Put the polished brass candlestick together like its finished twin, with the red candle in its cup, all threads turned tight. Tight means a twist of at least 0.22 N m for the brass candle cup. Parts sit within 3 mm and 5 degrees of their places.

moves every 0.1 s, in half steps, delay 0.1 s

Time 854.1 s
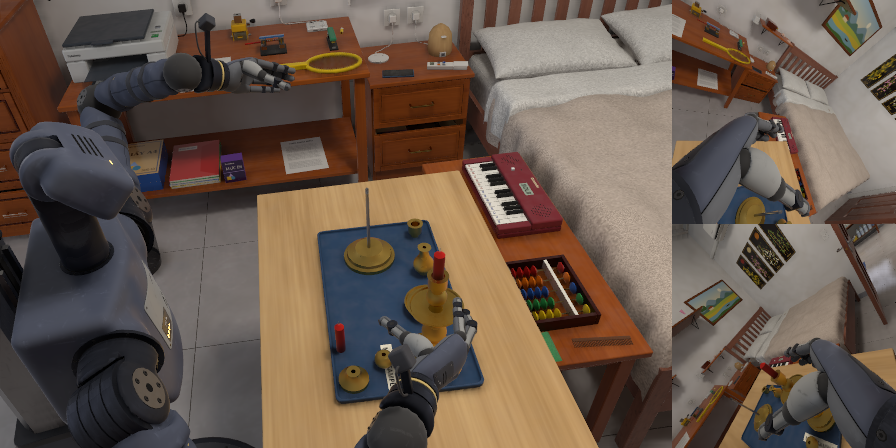C540 R521669395477519596597502523096t515488623i521606624m504606625r487607622l472604602e463724322 L464635531594532493500479402096t515512623i521394624m504394625r487393622l472396602e355649542

hold
R500496500 L500496500
R500490500e500490500 L500490500e500490500
R500480500e498480500 L500480500e500480500
R500470500e498468500 L500470500e502470502
R498460500e500460500 L498460500e500462500
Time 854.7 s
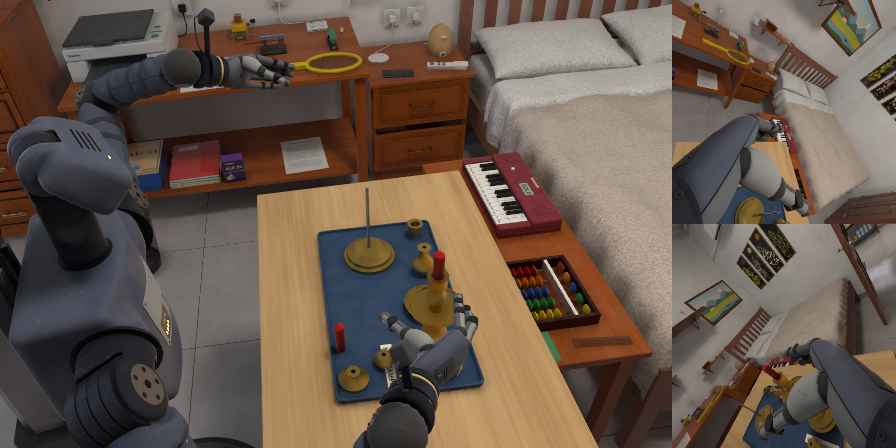C540 R521666395477519596597502523096t515488623i521606624m504606625r487607622l472604602e463722322 L465631531594532493500479402096t515512623i521394624m504394625r487393622l472396602e355647542

R500452500e502454500 L498452500e498452498
R500444500e506450499 L500444500e497442495
R500448500e506452499 L500446500e499446496
R500458500e500458500 L500458500e500458500
R500458500e500458500 L500460500e500458500
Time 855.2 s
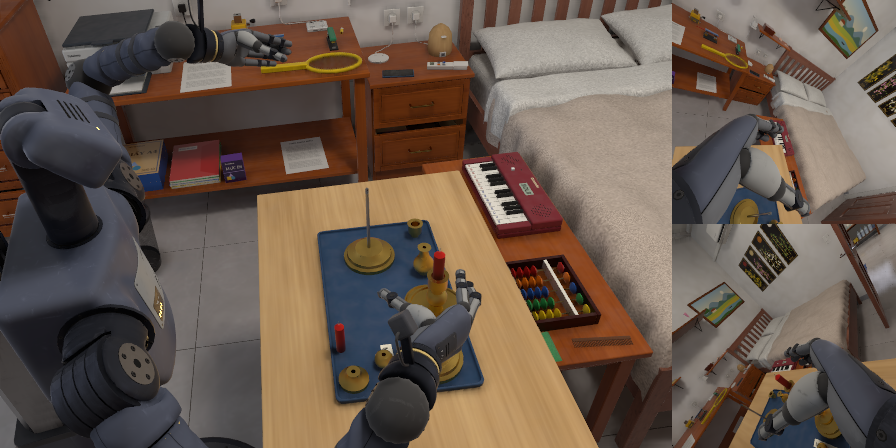C540 R521652395477519596597502523096t515488623i521606624m504606625r487607622l472604602e464710322 L464618531594532493500479402096t515512623i521394624m504394625r487393622l472396602e355633541

R500460500e498460500 L500460500e500460500
R500458500e500460500 L500458500e500458500
R500460500e498460500 L500460498e502460500
R500458500e500458500 L500458498e500458500
R498460500e498460500 L500460500e500460500
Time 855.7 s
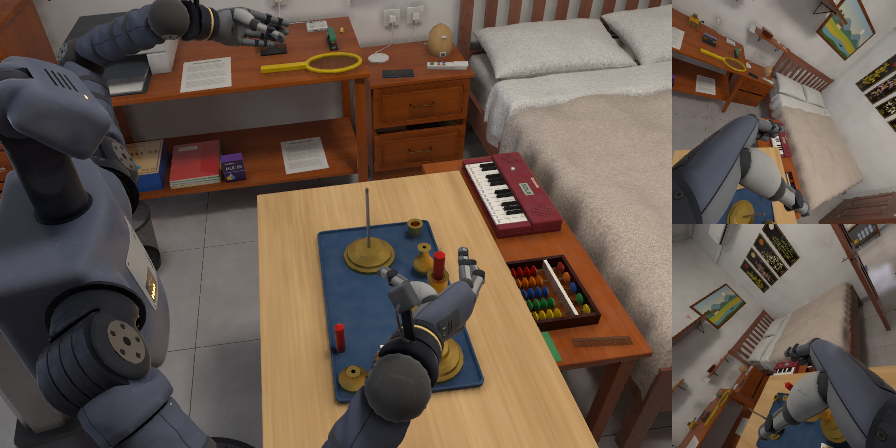C540 R521641395477519596597502523096t515488623i521606624m504606625r487607622l472604602e464698322 L465607531594532493500479402096t515512623i521394624m504394625r487393622l472396602e355622541

R498458500e500458500 L500458502e500460500
R500460500e498460500 L498460500e500462502
R500460500e500458500 L498460500e500460500
R500460500e500460500 L500458500e500458500
R500458500e500460500 L500458500e500458500
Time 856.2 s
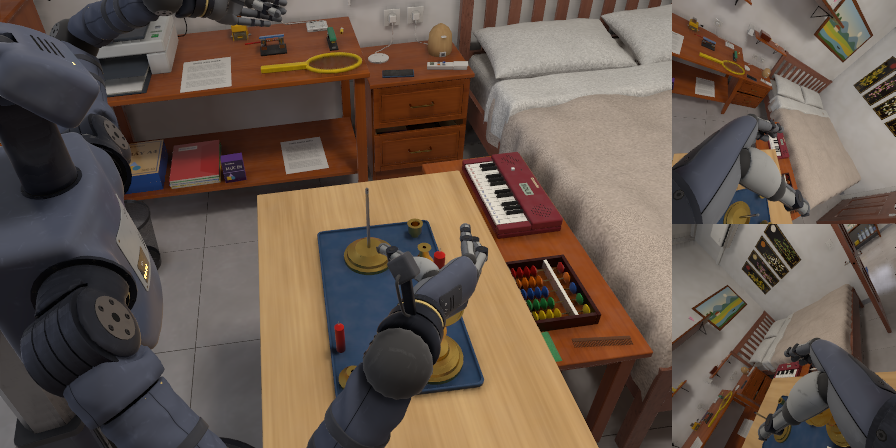C540 R521630395477519596597502523096t515488623i521606624m504606625r487607622l472604602e464687322 L464596531594532493500479402096t515512623i521394624m504394625r487393622l472396602e355611541

R500456498e500458500 L500458500e500458500
R500458500e500458500 L500458500e500458500
R500460500e500460500 L500460500e502460500
R500462500e500462500 L500460500e502462500
R500462500e500462500 L500462500e500462500
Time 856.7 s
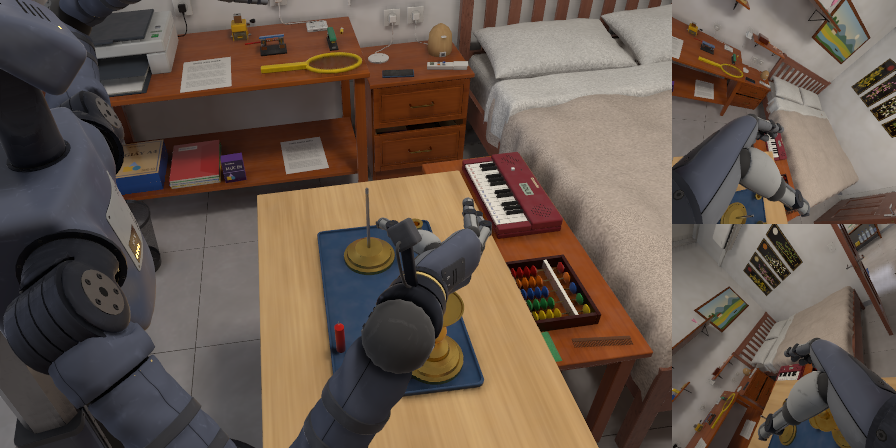C540 R521619395477519596597502523096t515488623i521606624m504606625r487607622l472604602e464676322 L464585531594532493500479402096t515512623i521394624m504394625r487393622l472396602e355600541

R500464500e498464502 L500464500e502464502
R500470500e491466502 L500470498e503472505
R500482500e492476501 L500482500e503484505
R500492500e496490499 L500492500e502494502
hold
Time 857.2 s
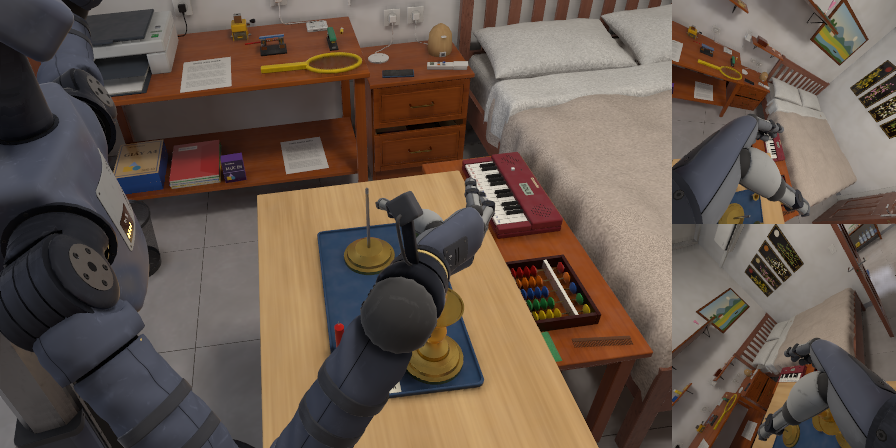C540 R521612395477519596597502523096t515488623i521606624m504606625r487607622l472604602e463667322 L464578531594532493500479402096t515512623i521394624m504394625r487393622l472396602e355592542

hold
hold
hold
hold
B500500493
B500500480
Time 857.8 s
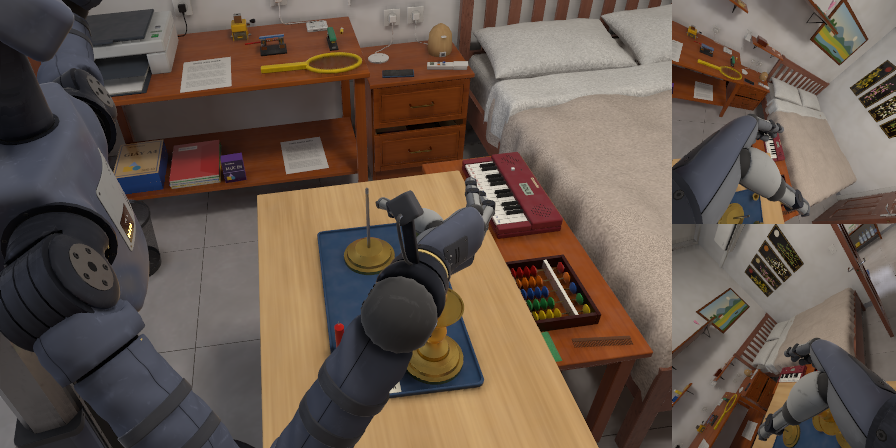C540 R521612395477519596597502523096t515488623i521606624m504606625r487607622l472604602e463667322 L465578531594532493500479402096t515512623i521394624m504394625r487393622l472396602e355592542

R500500498 B500500464
R501500494 B500500451
L503498494 B500500441
L503498494 B500500433
R498500498 B500500428
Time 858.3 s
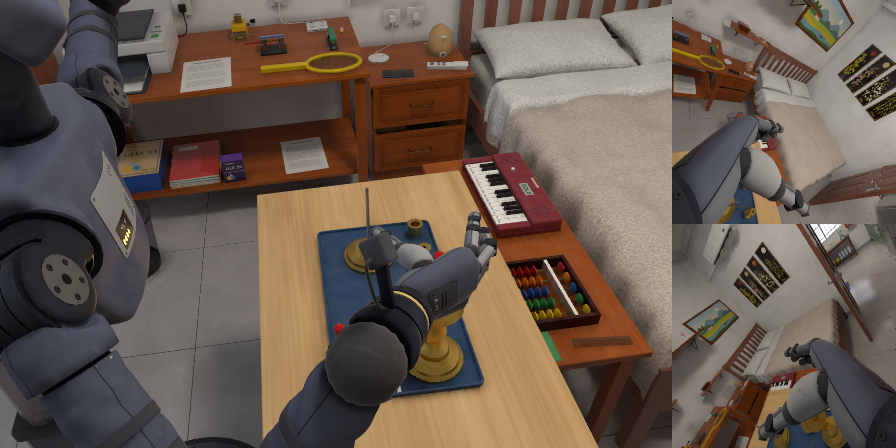C540 R519612379488519598599502512096t515488623i521606624m504606625r487607622l472604602e450667311 L478578521593532482489479403096t515512623i521394624m504394625r487393622l472396602e374592544

B500500426
B500500428
B500500434
B500500443
B500500454
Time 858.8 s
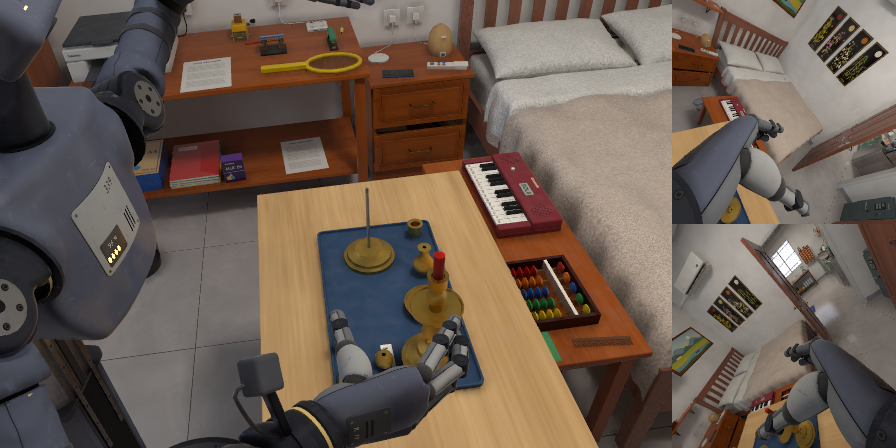C540 R506612343514519597599502485096t515488623i521606624m504606625r487607622l472604602e422667297 L505577491585532458464479409096t515512623i521394624m504394625r487393622l472396602e410591541

B500500467
R499498504 L497500504 B500500482
R501498504 L499500506
L499500506
R501500504
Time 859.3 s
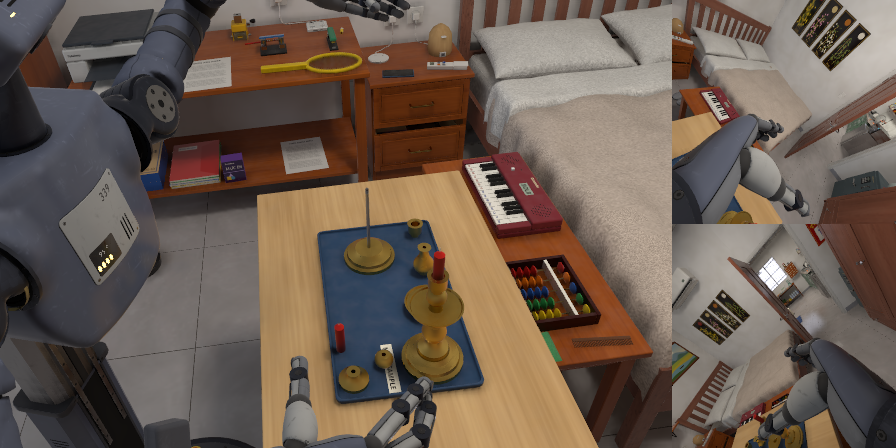C540 R497612327527518595596502472096t515488623i521606624m504606625r487607622l472604602e411667293 L515577474579532448452479415096t515512623i521394624m504394625r487393622l472396602e425591537

hold
hold
hold
Lm500501500
Li498500500m500515500r500508501l500501501
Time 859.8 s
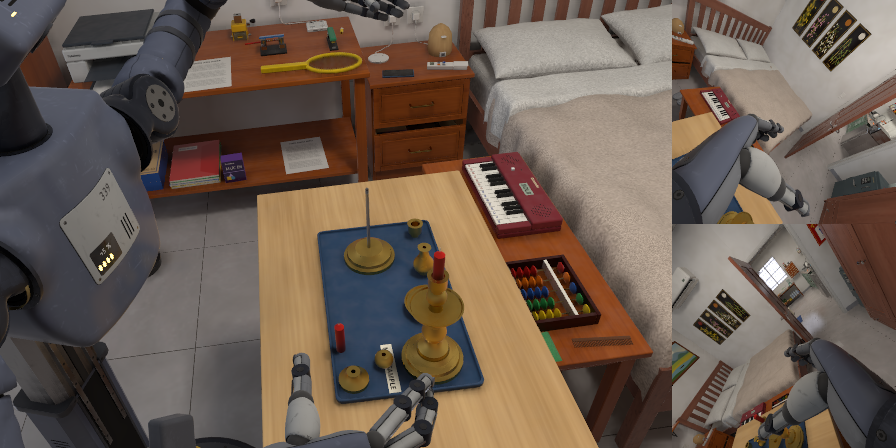C540 R497612328527518595596502473096t515488623i521606624m504606625r487607622l472604602e411667293 L514577475579532448452479415096t515512623i521394624m504394625r487393622l472396602e424592538

Li496500500m500547485r500538496l502520507
Li495500500m501555465r502563471l505552498
Lm502543453r502555450l507563471
Li498500500m502519463r502528451l505543452
Lr501505472l502514460
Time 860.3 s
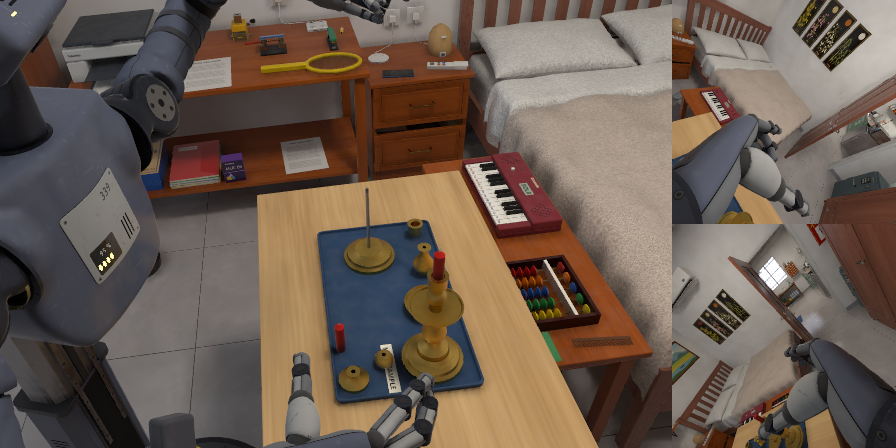C540 R497612328527519595596502473096t515488623i521606624m504606625r487607622l472604602e411667293 L514577475579532448452479415074t515512623i516395624m505451593r489455595l477447601e424592538

Ll500500482
Lr500499497
L502514502502504502500t500492501i499508501r500500498l501500498
L507536507503510507500t500488501i500511501
L512556510506516509500t500487501i500512501
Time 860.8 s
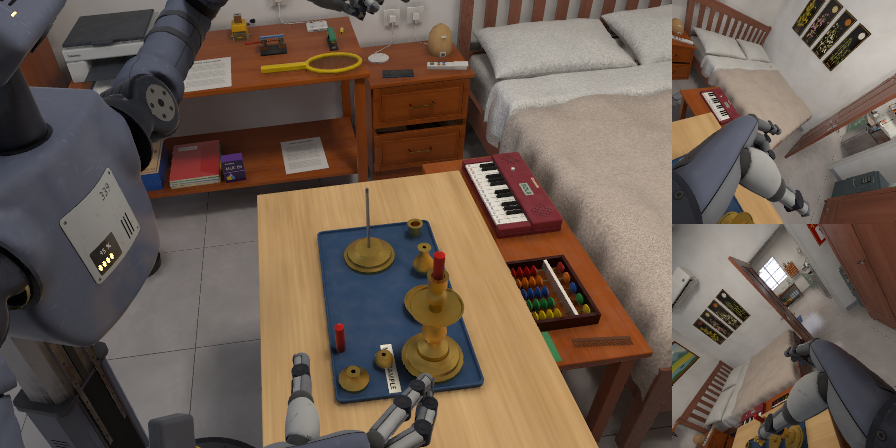C540 R497612328527519595596502473096t515488623i521606624m504606625r487607622l472604602e411667293 L514578475578533447452479415069t515511623i515397624m506457574r490459567l478462561e425594538

L518566511509520508500t500496501i500504501e579662482
L520572512509520506500t500484501i500516501m500500498r500500498l500499498e561654468
L520582514509518506500t500497500i500503500m500499500r501500500l500499500
L520592512513520505500t500485500i500514500m500500498r500500499l500500499
L518602511516520503500t500504499i500496499m500500501r500500501l500500501e490622455
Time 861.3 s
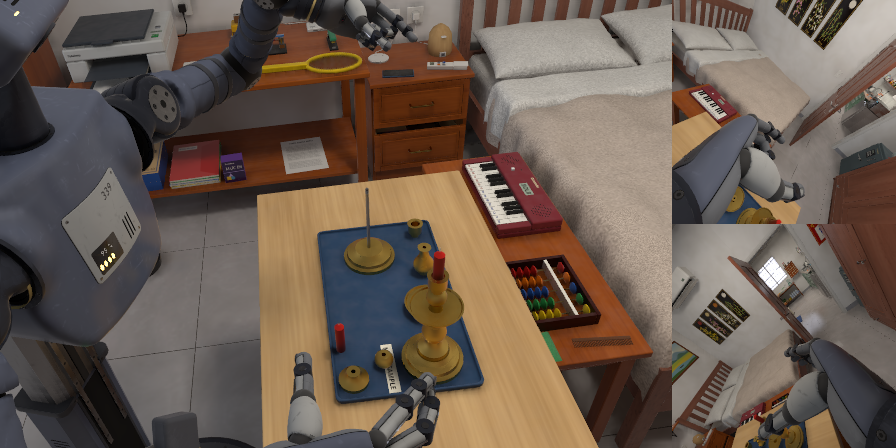C540 R498612328527519595596502473096t515488623i521606624m504606625r487607622l472604602e411667293 L518597478566542437439481423041t515492625i515416626m506457573r490460565l479461559e440631533

L519608508518518503500t500495500i500506500m500501500e473604460
L518610501518516503500t500506499i500494499m500500501
L513610494519514506500
L506608487519510506500
L502606480519508506500
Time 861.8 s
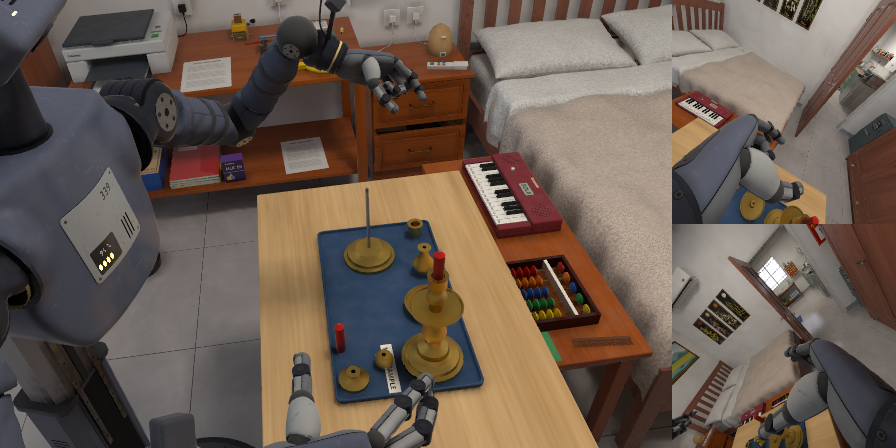C540 R497612328527519595596502473096t515488623i521606624m504606625r487607622l472604602e411667293 L523623479555552435428489431040t515492625i515416626m506457574r490460566l478461560e432657523

L496606475519506508500
L491604470519502510500e467522490
L488602465516500511500e473518491
L485602461516500511500
L482600456518498513500
